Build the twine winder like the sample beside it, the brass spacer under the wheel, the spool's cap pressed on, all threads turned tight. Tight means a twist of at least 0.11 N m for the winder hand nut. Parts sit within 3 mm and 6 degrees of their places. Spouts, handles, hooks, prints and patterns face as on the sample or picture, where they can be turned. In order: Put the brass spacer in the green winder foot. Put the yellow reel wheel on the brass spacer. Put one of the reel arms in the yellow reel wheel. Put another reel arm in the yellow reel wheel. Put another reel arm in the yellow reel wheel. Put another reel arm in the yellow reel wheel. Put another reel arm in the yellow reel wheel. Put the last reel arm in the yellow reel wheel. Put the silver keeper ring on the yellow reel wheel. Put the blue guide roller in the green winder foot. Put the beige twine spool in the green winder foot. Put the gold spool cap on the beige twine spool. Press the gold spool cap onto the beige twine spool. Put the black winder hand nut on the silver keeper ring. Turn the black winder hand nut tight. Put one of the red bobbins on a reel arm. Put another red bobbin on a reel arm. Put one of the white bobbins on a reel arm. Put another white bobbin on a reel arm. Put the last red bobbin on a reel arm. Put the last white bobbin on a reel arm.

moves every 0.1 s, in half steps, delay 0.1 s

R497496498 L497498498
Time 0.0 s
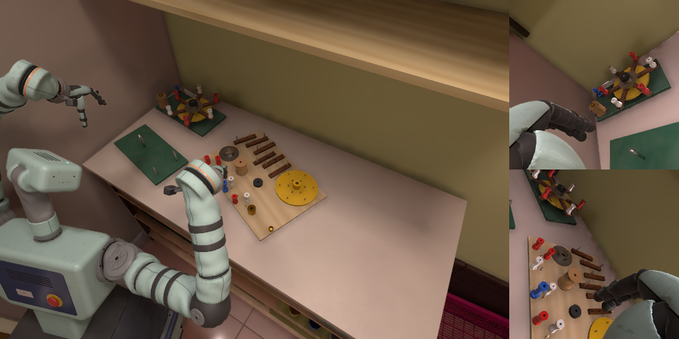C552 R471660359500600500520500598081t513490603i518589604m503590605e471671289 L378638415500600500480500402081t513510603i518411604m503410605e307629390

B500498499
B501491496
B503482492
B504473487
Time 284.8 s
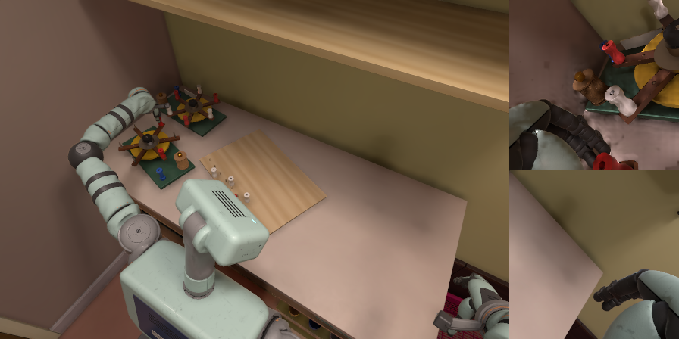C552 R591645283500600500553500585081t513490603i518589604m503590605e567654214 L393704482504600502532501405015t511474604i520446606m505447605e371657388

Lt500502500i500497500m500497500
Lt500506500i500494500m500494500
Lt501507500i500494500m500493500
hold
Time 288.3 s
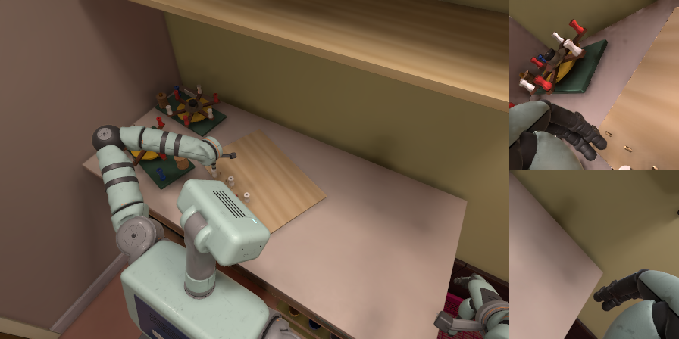C552 R592645283500600500553500585081t513490603i518589604m503590605e567654214 L456707421500600500532500405032t512483604i520438606m505438605e390649397

hold
L496498499
L494498501
hold
hold
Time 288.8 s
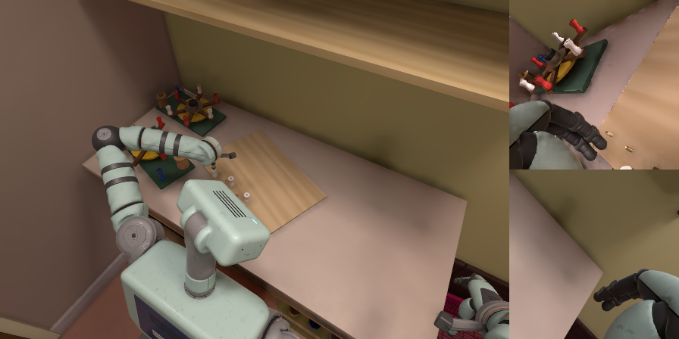C552 R592645283500600500553500585081t513490603i518589604m503590605e567654214 L456707421500600500532500405032t512483604i520438606m505438605e389649397

hold
L498508499
L500518497502502501500
L500528497
L498532499
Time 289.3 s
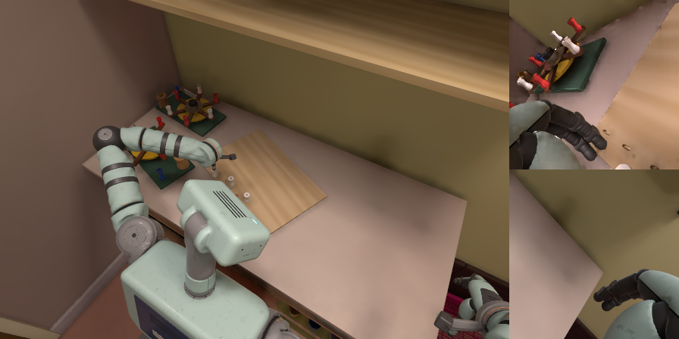C552 R592645283500600500553500585081t513490603i518589604m503590605e567654214 L456709421500600500532500405032t512483604i520438606m505438605e390650398

L497528498
L497518498
L498508499
L498500499
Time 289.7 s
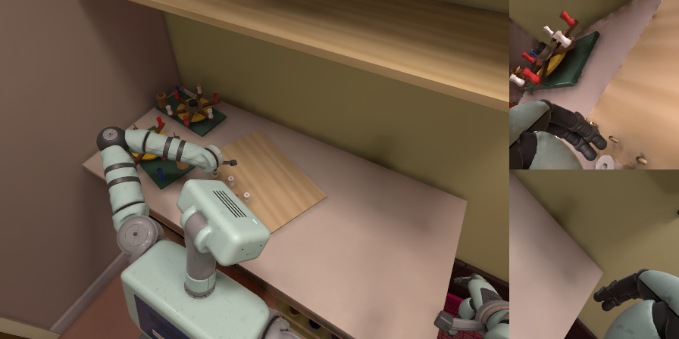C552 R592645283500600500553500585081t513490603i518589604m503590605e567654214 L456715421499600500532500405032t512483604i520438606m505438605e391653399

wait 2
Lt501497501i500504500m500503500
Lt501492501i500509500m500509500
Lt500488500i500512500m500512500
Lt500495499i500503499m500503499
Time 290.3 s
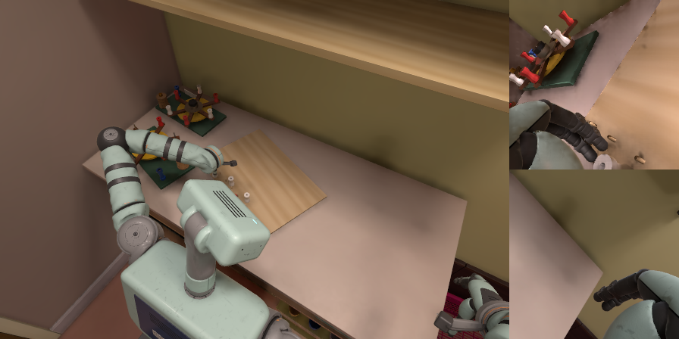C552 R592645283500600500553500585081t513490603i518589604m503590605e567654214 L456716421500600500532501405026t513480605i520442606m505441606e391653399

Lt500498499i500503499m500502499
Lt500496499i499504499m500502499
Lt501492498i499506499m500505499
Lt501488497i499507498m500506498
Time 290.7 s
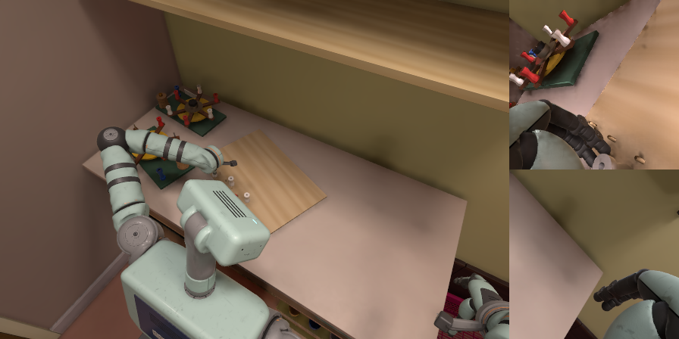C552 R592645283500600500553500585081t513490603i518589604m503590605e567654214 L456716421500600500532501405016t513476604i520447605m505447605e391653399

hold
Lt501488497
hold
hold
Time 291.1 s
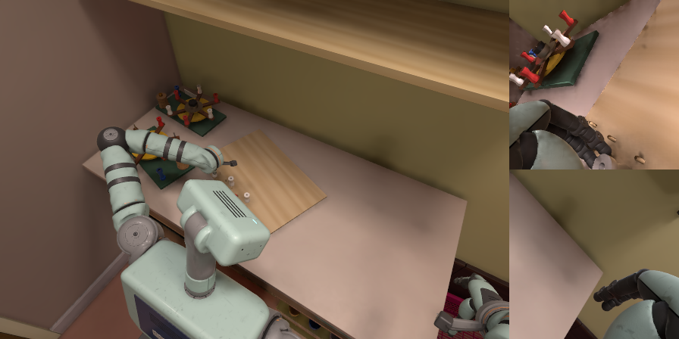C552 R592645283500600500553500585081t513490603i518589604m503590605e567654214 L456716421500600500532501405014t512474604i521448605m505448605e391653399

hold
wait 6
L498494499
L497490500
L492480504500502500500
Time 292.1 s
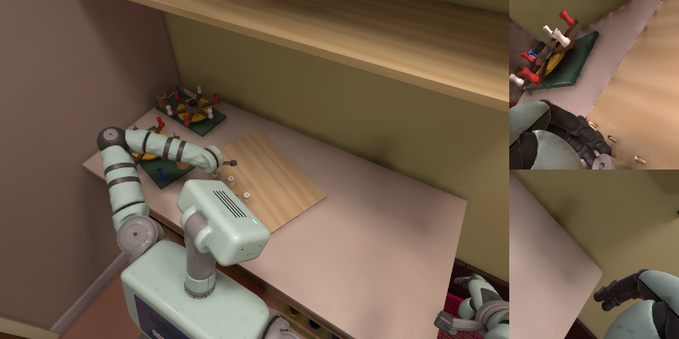C552 R592645283500600500553500585081t513490603i518589604m503590605e567654214 L456716421500600500532500405013t513474605i521448605m505448605e391653399

L483470512500504500500
L467464530500510500500
L448462549500518500500
L432462564500524500500
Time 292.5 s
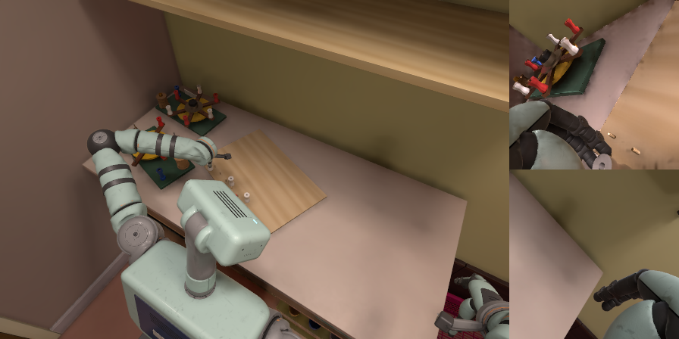C552 R592645283499600500553500585081t513490603i518589604m503590605e567654214 L451709426499600500526500403013t513474605i521448605m505448605e385652396

L422462571500526500500
L419460574500528500500
L421460576502528501500
L421462576503528500500
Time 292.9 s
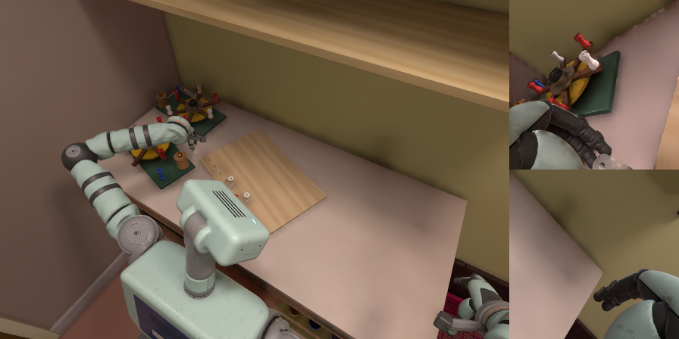C552 R591645283500600500553500585081t513490603i518589604m503590605e567654214 L434701442500600499506499400013t513474604i521448605m505448605e369655385

L422464574503528500500
L429466564502526501500
L440474553502522501500
L460484537502514501500
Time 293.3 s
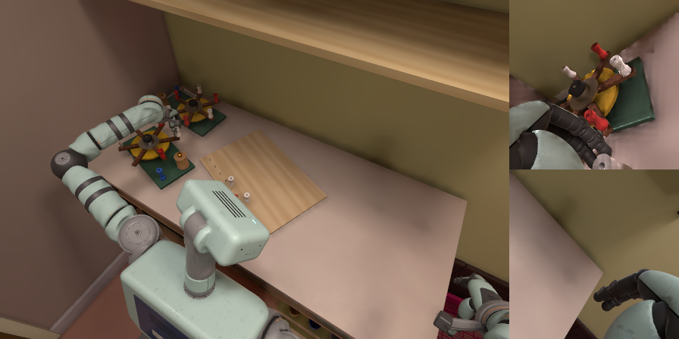C552 R591645283500600500553500585081t513490603i518589604m503590605e567654214 L417694458500600500486500401013t513474604i521448605m505448605e364656380

L475492524502508501500
L487496510
L496498499500502500500
hold
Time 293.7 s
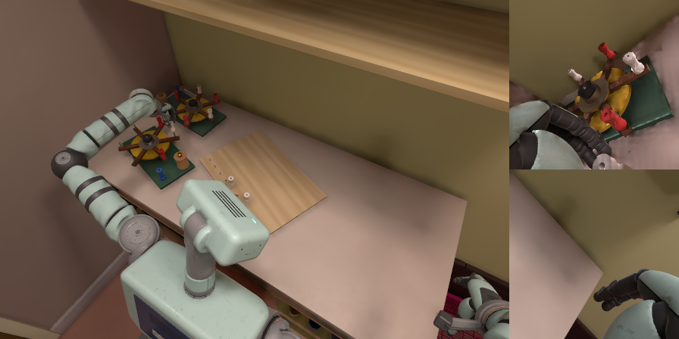C552 R591645283500600500553500585081t513490603i518589604m503590605e567654214 L412693463500600500480500402013t513474605i521448605m505448605e364656380

hold
Lt502489497m500505498
hold
L501496498
hold
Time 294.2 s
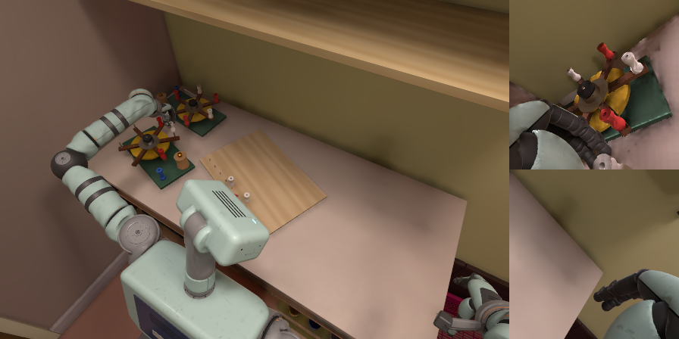C552 R591645283500600500553500585081t513490603i518589604m503590605e567654214 L412693462500600500480500402013t513474605i521448605m505449605e363656379

hold
L500498497
hold
hold
L497506498
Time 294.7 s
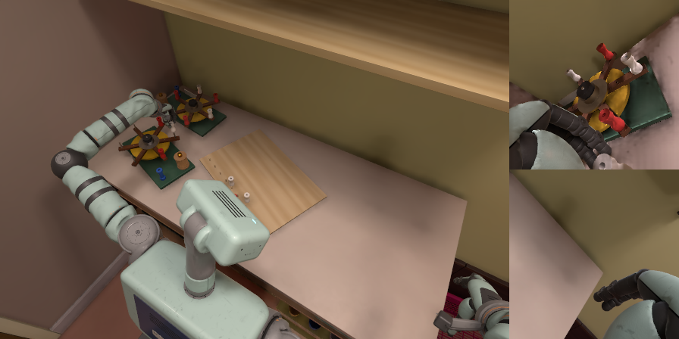C552 R591645283500600500553500585081t513490603i518589604m503590605e567654214 L413693462500600500480500402013t513474605i521448605m505449605e364656380

L497516498498500499500
L497516498
L498516499
L500524497
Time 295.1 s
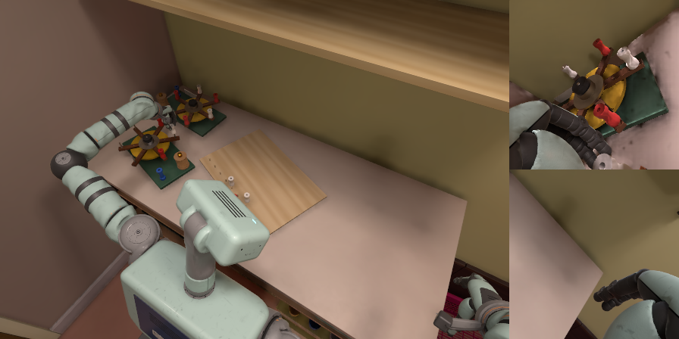C552 R591645283500600500553500585081t513490603i518589604m503590605e567654214 L412697462500600499480499402013t513474605i521448605m505449605e363656379

L500530497
L498526499
L498520499
hold
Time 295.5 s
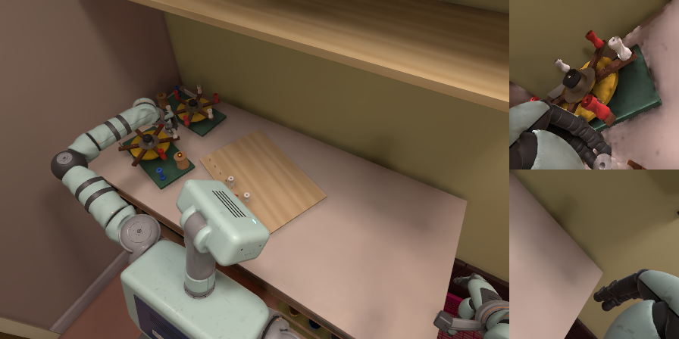C552 R591645283500600500553500585081t513490603i518589604m503590605e567654214 L412703462500600499480499402013t513474605i521448605m505449605e363656379

L500500497
hold
hold
Lt500491498i499504499m500504499
Lt500497500i500501500m500501500
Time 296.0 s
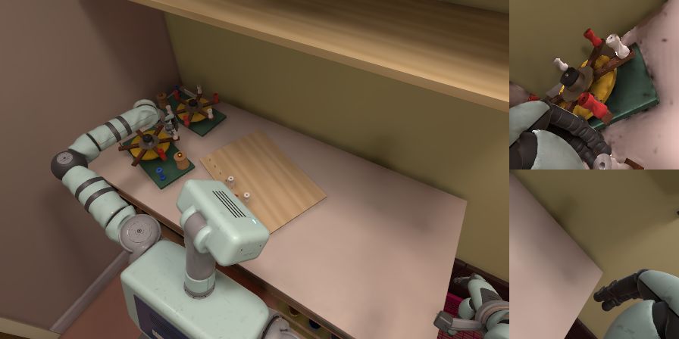C552 R591645283500600500553500585081t513490603i518589604m503590605e567654214 L412704462500600499480500402013t513474605i521448605m505449605e363657379

Lt500501500i500499500m500499500
Lt500501500i500499500m500499500
Lt500502500i500498500m500498500
Lt500502500i500498500m500497500
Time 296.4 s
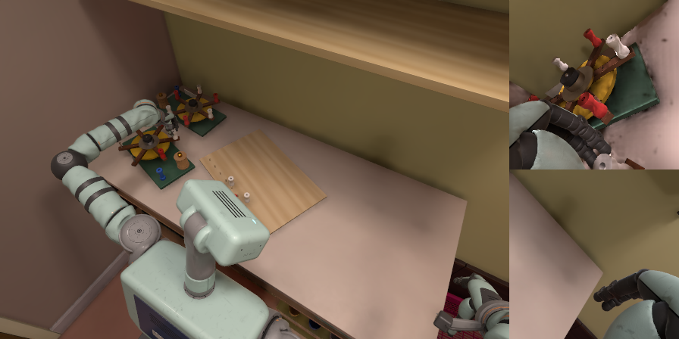C552 R591645283500600500553500585081t513490603i518589604m503590605e567654214 L412704462500600499480499402017t513476605i521447606m505447605e363657379

Lt500506500i500494500m500494500
Lt500507500i500493500m500492500
Li499494500
hold
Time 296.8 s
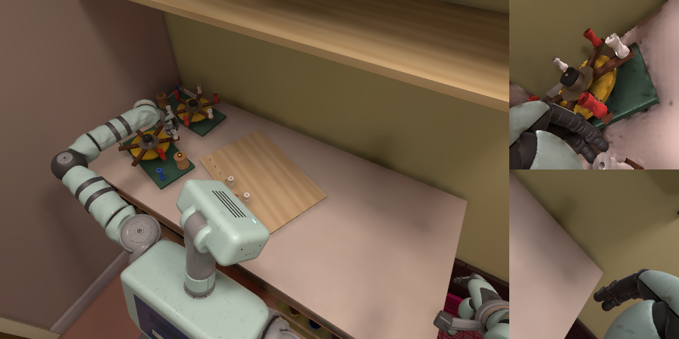C552 R591645283500600500553500585081t513490603i518589604m503590605e567654214 L412704462500600499480499402029t513482605i521440606m505440605e363657379

hold
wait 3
L500494497
L502482497
L507468490
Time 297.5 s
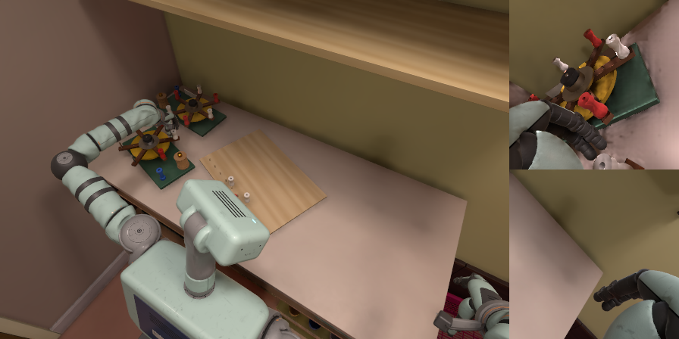C552 R591645283500600500553500585081t513490603i518589604m503590605e567654214 L412703462500600499480499402033t513484605i520438606m505438605e363657379

L525464474
L546468455
L565482436
L575492426
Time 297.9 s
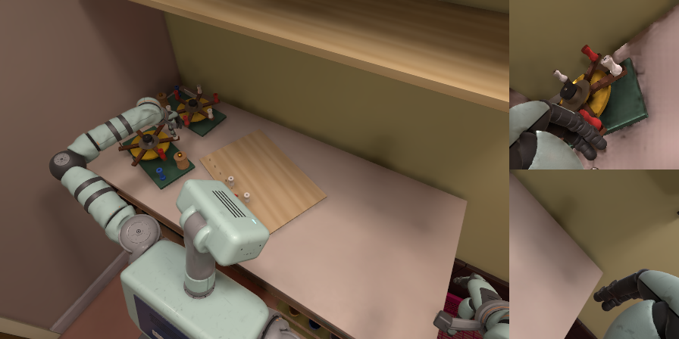C552 R591645283500600500553500585081t513490603i518589604m503590605e567654214 L420697455500600500480500402033t513484605i520438606m505438605e363656379

L580498423
L582500421
L580502420e530490527
L580500420e539484532
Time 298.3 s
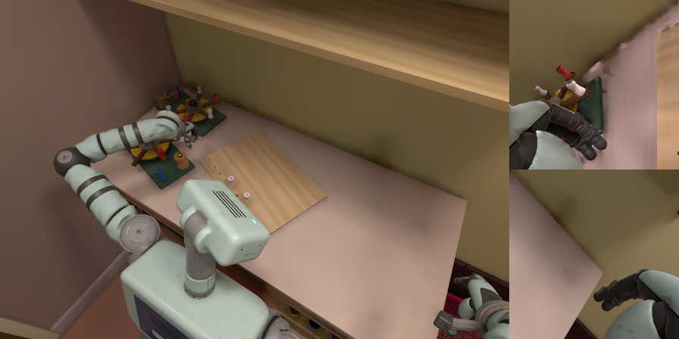C552 R591645283500600500553500585081t513490603i518589604m503590605e567654214 L436697440500600500480500402033t513484605i520438606m505438605e365655381

L582500421500500500500
L582502421
L580500423
L579500422
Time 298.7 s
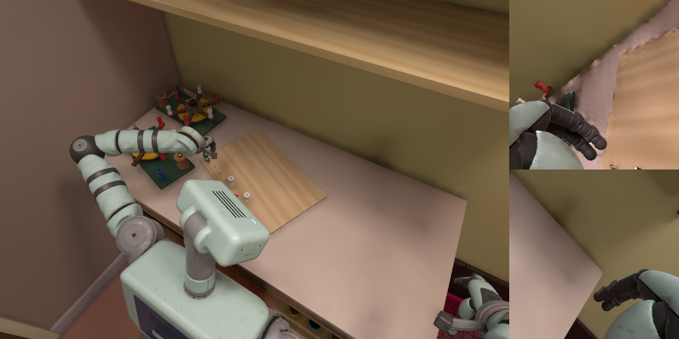C552 R592645283500600500553500585081t513490603i518589604m503590605e567654214 L457698421500600501480501402033t513484605i520438606m505438605e375652389

L580500420
L580500420
L579502422
L575506426
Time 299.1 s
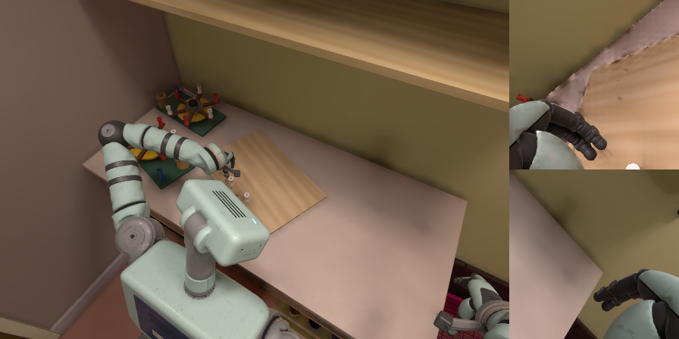C552 R592645283500600500553500585081t513490603i518589604m503590605e567654214 L475699404500600501480500402033t513484605i520438606m505438605e395646398

L561518438
L544532455
L522534477
L506526492
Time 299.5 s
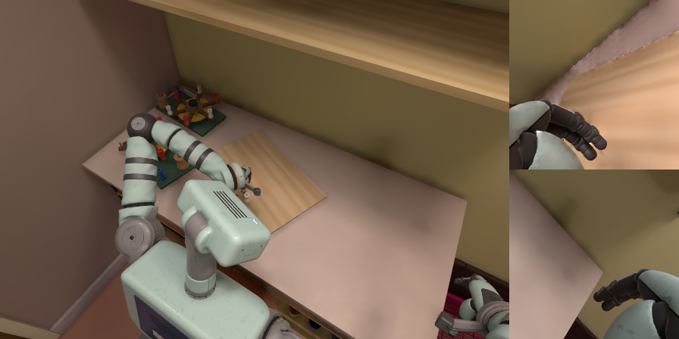C552 R592646283500600500553500585081t513490603i518589604m503590605e567654214 L488704392499600500480500402033t513484605i520438606m505438605e417641400

L497514498500500500500
hold
hold
hold
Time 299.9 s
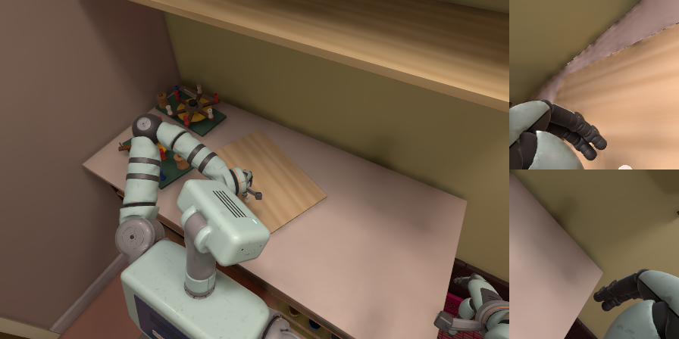C552 R592645283500600500553500585081t513490603i518589604m503590605e567654214 L488708392499600500480500402033t513484605i520438606m505438605e420642401

hold
hold
L496496502
hold
hold
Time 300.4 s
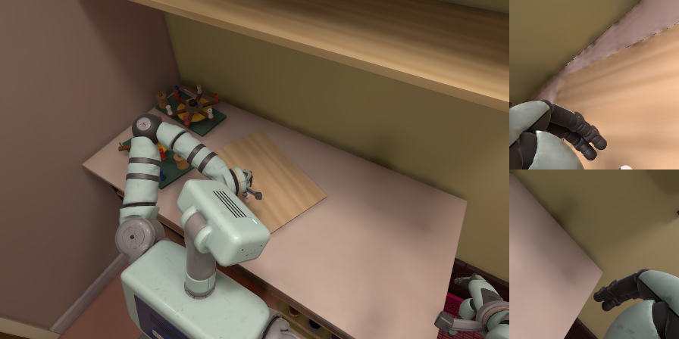C552 R592645283500600500553500585081t513490603i518589604m503590605e567654214 L488707392499600500480500402033t513484605i520438606m505438605e420643401

hold
L497508498
L497518498
L497526498500500497500
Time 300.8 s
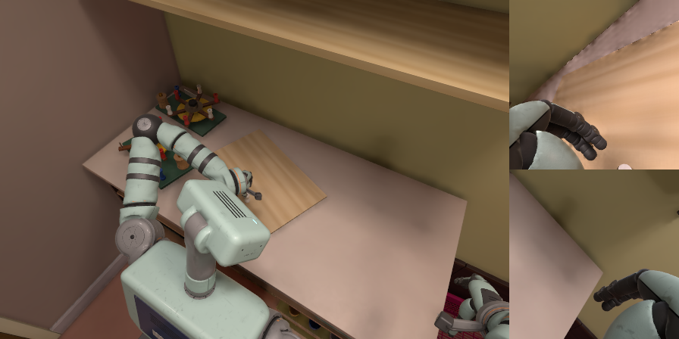C552 R592645283500600500553500585081t513490603i518589604m503590605e567654214 L488709392499600500480500402033t513484605i520438606m505438605e420643401

L497532498
L496526499
L497516500
L498508499
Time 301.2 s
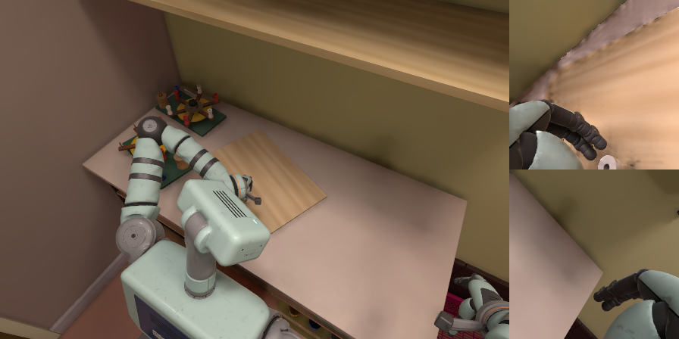C552 R592645283500600500553500585081t513490603i518589604m503590605e567654214 L488715392500600500480500402033t513484605i520438606m505438605e421647403

hold
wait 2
Lt500492500i500506500m500505500
Lt500487500i500512500m500511500
Lt500492500i500512500m500512500
